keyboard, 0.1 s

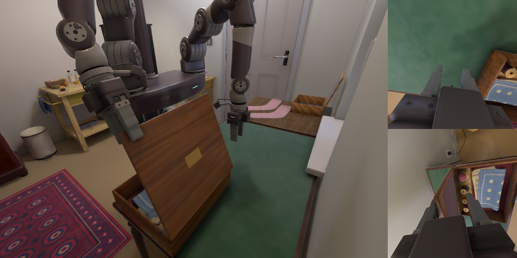R -163 194 347, 35 90 -26, -71 44 55, 60. L 162 386 646, 1 100 0, -60 1 -80, 43. Base. Camera 1269, -3 47 88, 100 6 0

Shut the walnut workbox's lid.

R> a13 f11 w11 k1 l2 x1 L> s1
